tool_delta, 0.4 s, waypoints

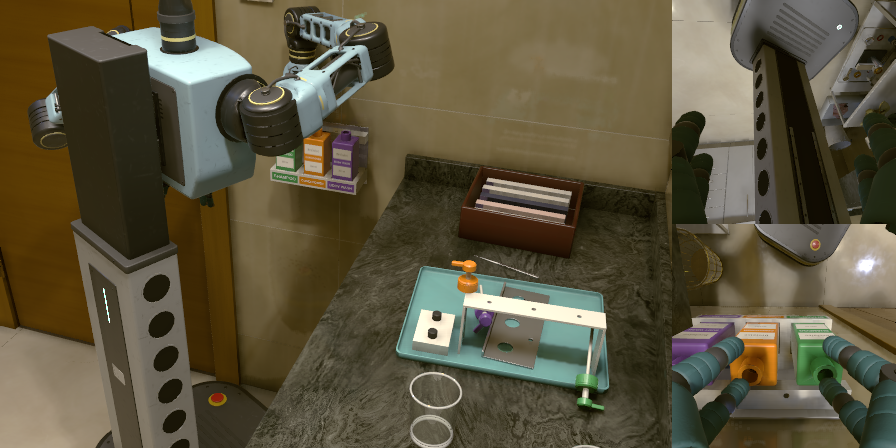R -75 675 1642, -3 100 -5, -95 -1 30, 57, tips 19 -37 131, 19 36 131, -19 36 131, -19 -36 131. L -355 854 1559, -3 82 -57, 96 -13 -24, 112, tips 19 66 131, 19 -66 131, -19 -66 131, -19 66 131. Base. Camera 1644, 1 51 86, 100 -1 0

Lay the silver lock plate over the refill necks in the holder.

R596350504495520490501t500500501i500500500m500500500r500500500 L500501500500500500500 B500500500
